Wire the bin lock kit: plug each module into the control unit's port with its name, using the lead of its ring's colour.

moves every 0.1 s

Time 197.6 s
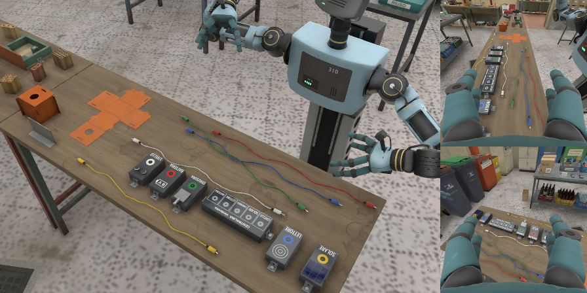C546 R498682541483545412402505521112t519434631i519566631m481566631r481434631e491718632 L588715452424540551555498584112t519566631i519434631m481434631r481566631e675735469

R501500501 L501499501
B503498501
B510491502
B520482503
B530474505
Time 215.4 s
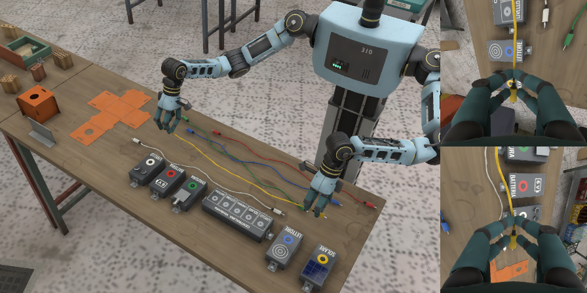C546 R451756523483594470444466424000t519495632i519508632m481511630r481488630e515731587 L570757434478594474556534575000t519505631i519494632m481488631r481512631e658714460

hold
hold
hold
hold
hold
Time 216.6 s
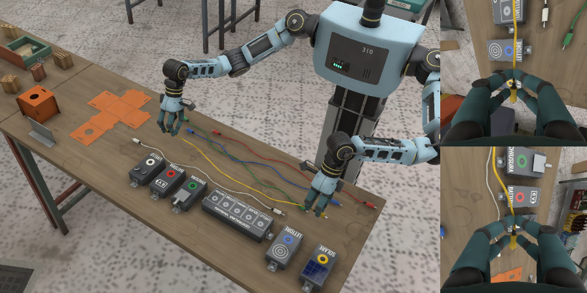C546 R455755516489593464453463420000t519495631i519508632m481511630r481488630e514729587 L570756434478594474556534575000t519505631i519494632m481488631r481512631e658714460

R550483446486472490500e491484490
R562479443484470486500e491482488
R571474444481470482500e491481488
R578470449479472476500e491481490
R580465456478477471500e492482495
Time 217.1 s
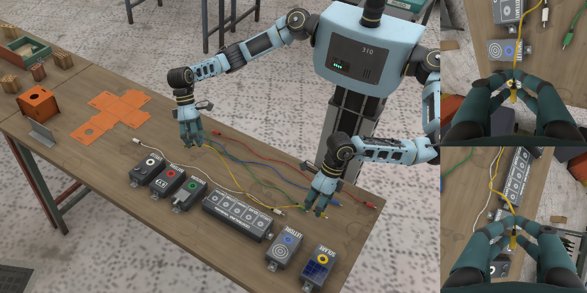C546 R481746493524581447478451416000t519495631i519508632m481511630r481488630e510722583 L570757434478594474556534575000t519505631i519494632m481488631r481512631e658714460

R577461465477484467500e492484502
R569458473476493465500e492486511
R557459480476501463500e493487521
R542462485477508464500e494488528
R526469488477514466500e495489529
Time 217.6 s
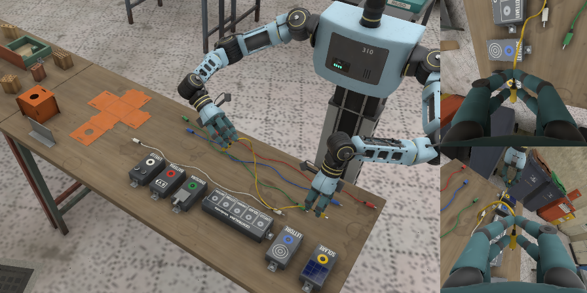C546 R509729480559539430460439432000t519495631i519508632m481511630r481488630e507716589 L570756434478594474556534575000t519505631i519494632m481488631r481512631e658714460

R510477491479518470500e498493527
R498488493481520475500e500496522
R490497494484520481500e502502515
R486504496486518486500e503506509
R484509497489516490500e504510505
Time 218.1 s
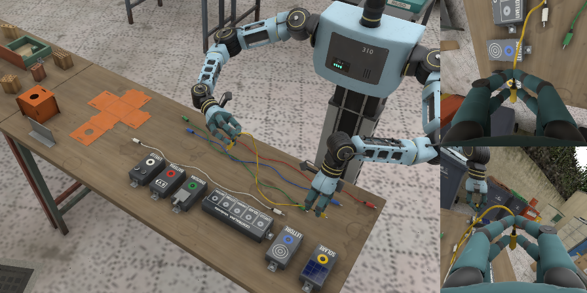C546 R508723476545499411426444463000t519495631i519508632m481511630r481488630e506714598 L570757434478594474556534575000t519505631i519494632m481488631r481512631e658714460

R485510498491513492500e504509502
R488511499493510494500e503509499
R492508500495507496500e502506498
R496505501
hold
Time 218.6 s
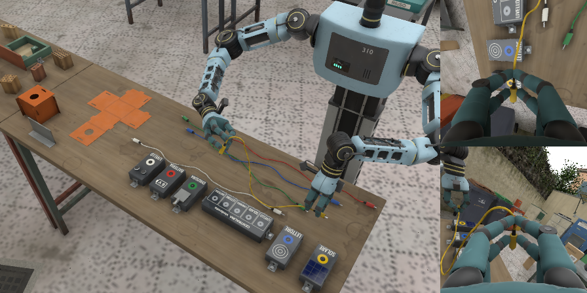C546 R503727475532487406417448479000t519495631i519508632m481511630r481488630e507717599 L570757434478594474556534575000t519505631i519494632m481488631r481512631e658714460

R501500501500501500500
hold
hold
hold
hold
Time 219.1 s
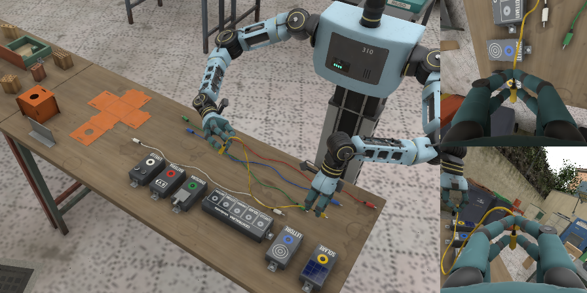C546 R502727475531487406417448480000t519495631i519508632m481511630r481488630e508717599 L570757434478594474556534575000t519505631i519494632m481488631r481512631e658714460

R501493501 L505491498
R502487501 L509481495500500501500
R503483501 L516472489501499503500
R504484501500501499500 L522468484501497507500
R504487502500502498500 L527468480502495512500
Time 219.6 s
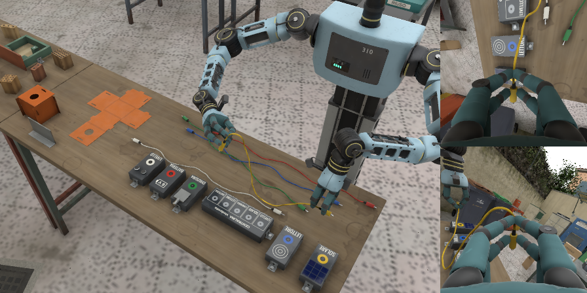C546 R503723476531487406417448480000t519495631i519508632m481511630r481488630e507715600 L574749431476594474554535576000t519505631i519494632m481488631r481512631e662712458

R504490502500503497500 L528469479503493517500
R504493502500503496500 L529473479504492520500
R504495501500503495500 L528475479504491522500
R504496501501504495500 L528476479503491522500
R504497501501504495500 L528476479503491522500
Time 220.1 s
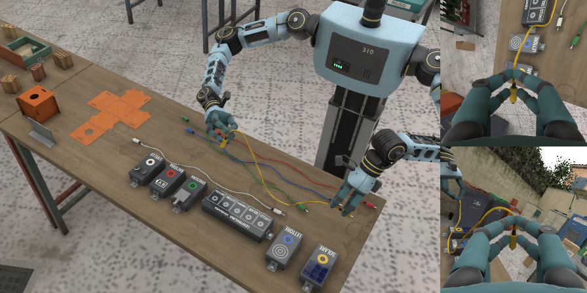C546 R504720476526486404413453483000t519495631i519508632m481511630r481488630e507715602 L585738422454585475534543583000t519505631i519494632m481488631r481512631e681712459

R504497501501505494500 L528476478503490522500
R504498499501505494500 L528476476504490522500
R504499494501505494500 L526476472504489522500e533493511
R504501487501505494500 L522476469503489522500
R504504476501506493500 L512479465503489522500
